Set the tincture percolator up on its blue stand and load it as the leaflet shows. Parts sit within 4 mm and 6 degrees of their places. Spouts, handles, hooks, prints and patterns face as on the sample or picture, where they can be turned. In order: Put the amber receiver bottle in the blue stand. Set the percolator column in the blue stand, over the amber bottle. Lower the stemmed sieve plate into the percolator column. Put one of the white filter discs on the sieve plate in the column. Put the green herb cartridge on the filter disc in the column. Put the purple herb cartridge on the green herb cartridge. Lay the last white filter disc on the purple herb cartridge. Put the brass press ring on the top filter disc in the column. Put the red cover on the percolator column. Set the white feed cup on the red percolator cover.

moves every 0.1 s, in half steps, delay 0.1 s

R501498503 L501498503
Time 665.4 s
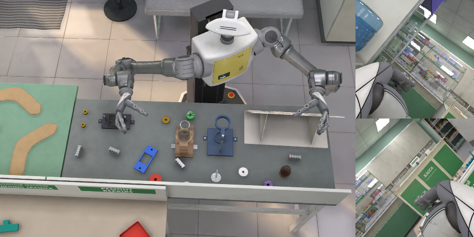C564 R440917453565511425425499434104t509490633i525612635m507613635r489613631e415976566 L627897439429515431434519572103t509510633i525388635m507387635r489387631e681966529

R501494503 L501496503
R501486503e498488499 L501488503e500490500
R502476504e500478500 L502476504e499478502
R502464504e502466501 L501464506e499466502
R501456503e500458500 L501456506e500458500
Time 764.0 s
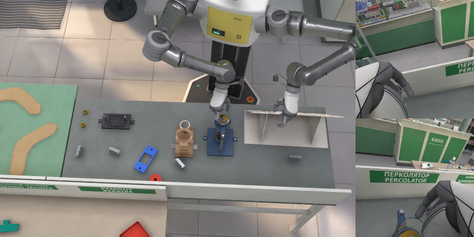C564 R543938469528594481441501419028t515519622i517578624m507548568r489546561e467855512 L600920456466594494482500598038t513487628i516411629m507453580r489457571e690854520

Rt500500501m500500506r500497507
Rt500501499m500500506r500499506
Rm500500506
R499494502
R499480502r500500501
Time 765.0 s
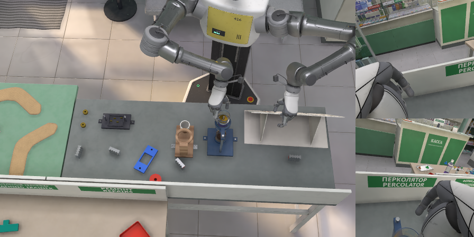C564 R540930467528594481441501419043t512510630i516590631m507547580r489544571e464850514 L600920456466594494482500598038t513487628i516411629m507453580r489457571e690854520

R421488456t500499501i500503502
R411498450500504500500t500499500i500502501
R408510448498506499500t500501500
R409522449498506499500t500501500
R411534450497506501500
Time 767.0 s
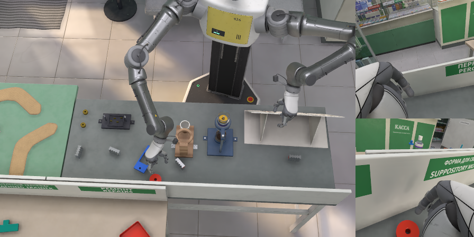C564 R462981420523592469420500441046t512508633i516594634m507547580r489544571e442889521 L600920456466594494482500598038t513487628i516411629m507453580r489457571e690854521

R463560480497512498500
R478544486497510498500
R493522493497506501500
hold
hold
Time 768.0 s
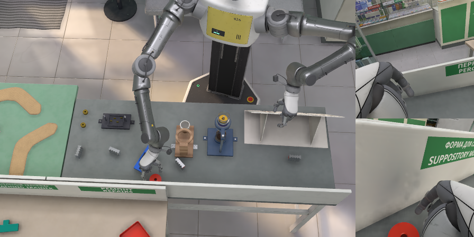C564 R455994415521592466415500447046t512508633i516594634m507547580r489544571e449903519 L600920456466594494482500598038t513487628i516411629m507453580r489457571e690854521

R509534494
R508536491
R507532493
R506522494t500501498i500498498
R503510499t501505495i500495495
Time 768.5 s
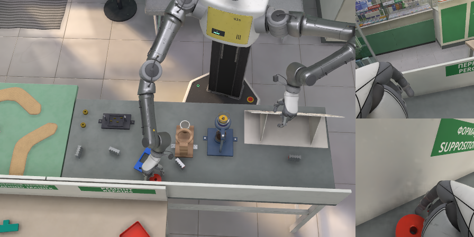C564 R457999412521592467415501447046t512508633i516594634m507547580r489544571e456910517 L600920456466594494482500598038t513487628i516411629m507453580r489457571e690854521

Ri500495495
Rt501505495i500496495
Rt501504495i500495495
R500496504500498500500t501504497i500499500
Rt500503502i501496502r500500499
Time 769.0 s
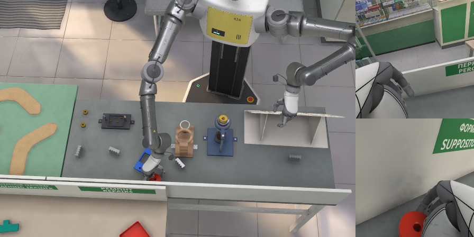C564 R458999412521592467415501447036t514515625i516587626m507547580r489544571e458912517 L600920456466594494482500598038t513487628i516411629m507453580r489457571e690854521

R500498504t499505502i501492501m500500497r500500497
Rt500508501i501489499
Rt500509500m500500497r500500497
Rt500510499i501491498m500500497r500500497
Rt500510498m500500497r500500497
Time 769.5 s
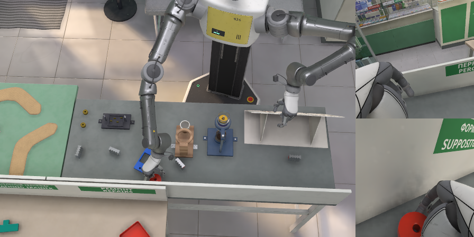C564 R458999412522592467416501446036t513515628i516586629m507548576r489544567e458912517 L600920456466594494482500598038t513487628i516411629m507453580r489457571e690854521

Rt500510498m500500497r500500497
Rt500509498m500500497r500501497
Rt500509498m500500497r500501497
R500496504t500509498m500500497r500501497
R500494507t500509499m500500497r500501498
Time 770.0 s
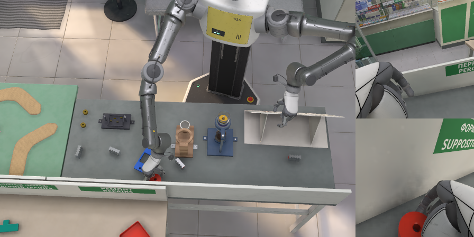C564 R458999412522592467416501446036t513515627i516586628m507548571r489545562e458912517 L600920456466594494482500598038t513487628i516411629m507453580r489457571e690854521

Rt500509499m500501497
Rt500509499r500502499
Rt500510499
Rt500510499
R500492504t500510499
R501480506t500509499
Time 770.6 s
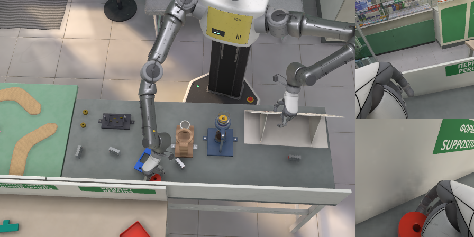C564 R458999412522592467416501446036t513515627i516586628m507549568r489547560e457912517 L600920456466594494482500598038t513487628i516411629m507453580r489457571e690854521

R508462510498498499500t500509499
R520446517500494500500t500509499
R535432524500492500500t500510499
R548422532500490500500t500510499
R557416538500490500500t500509499
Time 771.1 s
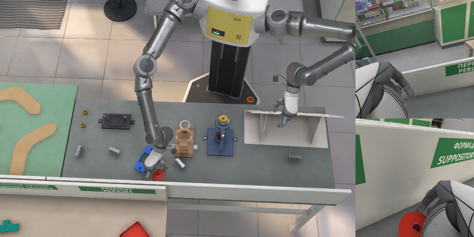C564 R463991415523592467418500443036t513515627i516586628m507549568r489547560e450902518 L600920456466594494482500598038t513487628i516411629m507453580r489457571e691854521

R560414540500490500500t500509499
R561416538503490499500t500509499
R561418538503490499500t500509499
R563418539503490499500t500510499
R564418542501490498500t500510499
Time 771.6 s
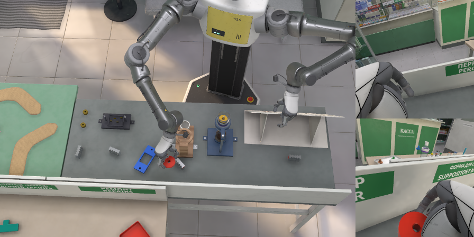C564 R478970425525592469423500436036t513515627i516586628m507549568r489547560e443884520 L600920456466594494482500598038t513487628i516411629m507453580r489457571e691854521

R565420543501490498500t500509499
R565422543501490498500t500509499
R566424546502490501500t500509499
R566426546502490501500t500509499
R570428546501492498500t500509499
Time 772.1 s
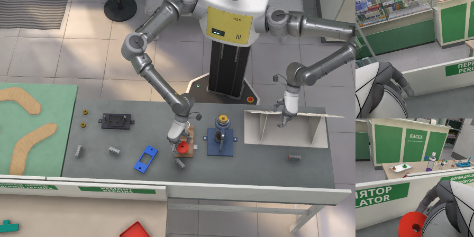C564 R495950436527592471428499430036t513515627i516586628m507549568r489547560e441869522 L600920456466594494482500598038t513487628i516411629m507453580r489457571e690854521

R573432550501492498500t500510499
R575436554503492499500t500510499e525452494
R577442555502492501500t500509499
R580452557500492500500t500509499
R585462560501492498500t500509499
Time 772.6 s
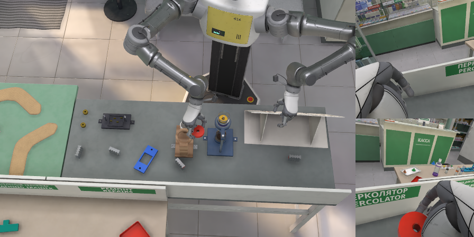C564 R514934449529592473433499426036t513515627i516586628m507549568r489547560e446857522 L600920456466594494482500598038t513487628i516411629m507453580r489457571e690854521

R584472562503492499500t500510499
R586482563502492501500t500510499
R583494563500494500500t500509499
R576502559500496500500t500509499
R559512549501496498500t500509499
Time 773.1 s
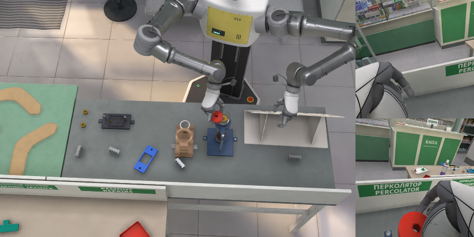C564 R536930464531592475438500422036t513515627i516586628m507549568r489547560e457851517 L600920456466594494482500598038t513487628i516411629m507453580r489457571e690854520

R541518532501496498500t500510499
R521516520t500510499
Rt500509499
Rt500509499
Rt500509499
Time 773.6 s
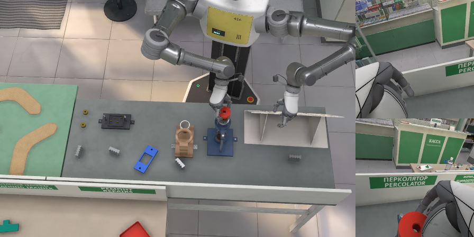C564 R543933470532592476439500421036t513515627i516586628m507549568r489547560e465853513 L600920456466594494482500598038t513487628i516411629m507453580r489457571e690854520

Rt500510499
Rt500510499
Rt500510499
R498500499t500509498
Rt500509498
Rt500509499
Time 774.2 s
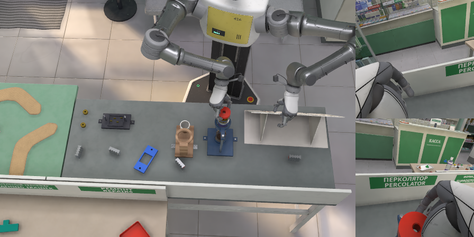C564 R543933470532592476439500421036t513515627i516586628m507549568r489547560e465853513 L600920456466594494482500598038t513487628i516411629m507453580r489457571e690854520

Rt500509499
Rt500509499
Rt500510499
R501500503501500506500t500510499
R502502501504500509500t500510499
R502506501504500509500t500509499
R502510501505500508500t500509499
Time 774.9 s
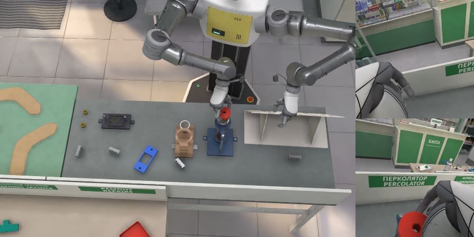C564 R544934470528593478439499421036t513515627i516586628m507549568r489547560e467853512 L600920456466594494482500598038t513487628i516411629m507453580r489457571e690854520

R499516502t500510499
R499520502t500507499i501493499
R498514503t500502500i500498500
Rt500500501i500500501
Rt500499501i500501501
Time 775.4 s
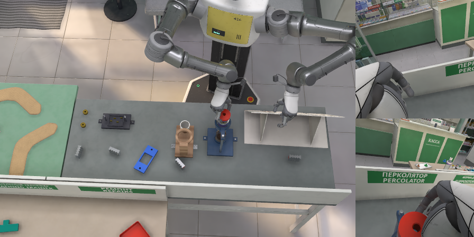C564 R544938469526594479439499421037t513514627i516587628m507549568r489547560e469855511 L600920456466594494482500598038t513487628i516411629m507453580r489457571e690854520

Ri500501501
R499500502500498500500t500499502i500501502
Rt499497504i500503504
Rt499496504i500504505m500499504r500499503
Rm500499506r500497506
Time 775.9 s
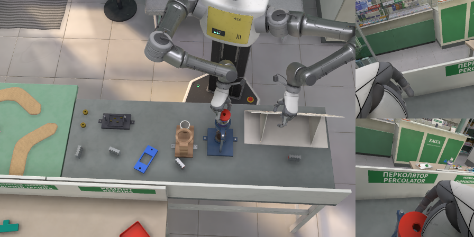C564 R544938469526594480440499420042t512511631i516590632m507549568r489547560e469855511 L600920456466594494482500598038t513487628i516411629m507453580r489457571e690854520

R500494504i500502501m500500506r500497507
R500480504t500499501m500500507r500498507
R498464503t501501498i500499498m499499507r500499505
R494460506500502500500t501504495i500495495
R489464510t500504499i500496500m500500502r500500501
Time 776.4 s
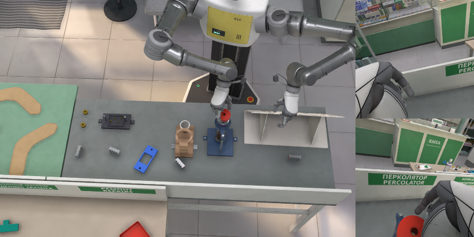C564 R543933470526594479440499420041t512511631i516590632m506547580r489543571e468851513 L600920456466594494482500598038t513487628i516411629m507453580r489457571e690854520

R478480520500504500500t500500499i500500499r500500501
R466494528500504500500t500501500i500499500e477488514
R447512540500508500500t500507498i500493498m500500499r500500499
R431528547500510500500t500500499i500500499m499500500r500501500
R423546544500512500500t499500500i501500500
